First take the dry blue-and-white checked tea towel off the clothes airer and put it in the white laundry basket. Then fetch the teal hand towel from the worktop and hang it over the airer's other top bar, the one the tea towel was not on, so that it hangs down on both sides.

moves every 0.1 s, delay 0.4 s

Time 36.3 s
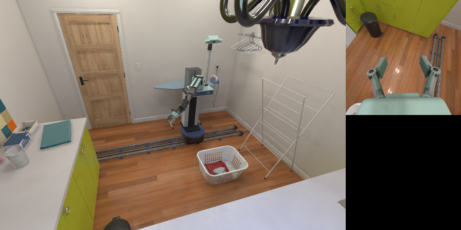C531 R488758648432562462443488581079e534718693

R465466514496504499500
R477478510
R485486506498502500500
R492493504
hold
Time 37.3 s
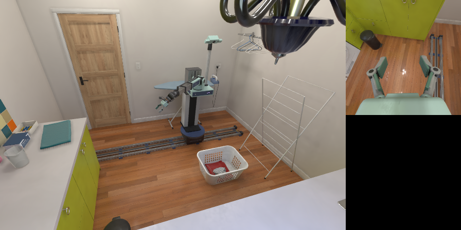C531 R460733657431562462452500588079e512699700

B500491500
B500486500
B500482500
B501478500
B501474500
B500469500
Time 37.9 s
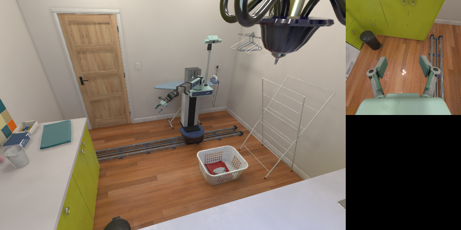C531 R458732657431561462452500588079e511699700

B500465500
B500461500
B500457500
B500454500
B500451501
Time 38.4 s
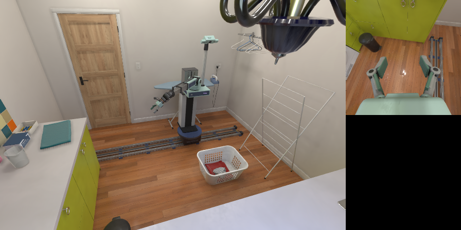C531 R442732652431561462452500588079e495699695

B501447501
B501443500
B500441500
B500438500
B500436500
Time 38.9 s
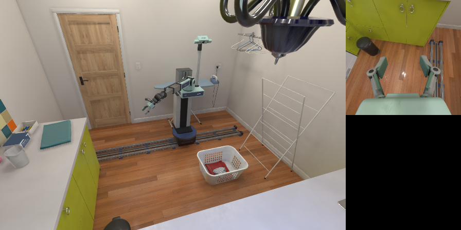C531 R418732644431561462452500588079e470698687

B500434500
B500432500
B500430500
B501428500
B501427501
